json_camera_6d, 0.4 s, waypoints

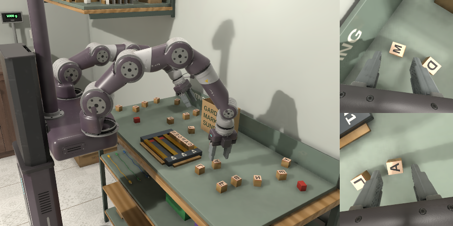R 193 169 1236, -7 83 55, 96 -9 25, 52. L 117 -59 1724, 49 84 22, -51 49 -71, 52. Base. Camera 1526, 2 -92 -40
{"right": {"position": [0.193, 0.169, 1.236], "rotation": [-0.258, -0.549, 0.795, 0.964, -0.087, 0.252], "gripper": 0.052}, "left": {"position": [0.117, -0.059, 1.724], "rotation": [0.703, -0.233, -0.672, -0.513, 0.488, -0.706], "gripper": 0.052}, "base": [0.000, 0.000, 0.000]}

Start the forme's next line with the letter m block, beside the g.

{"right": {"position": [0.193, 0.169, 1.235], "rotation": [-0.257, -0.551, 0.794, 0.964, -0.086, 0.253], "gripper": 0.052}, "left": {"position": [0.139, -0.019, 1.732], "rotation": [0.705, -0.233, -0.670, -0.508, 0.493, -0.706], "gripper": 0.052}, "base": [0.000, 0.000, 0.000]}
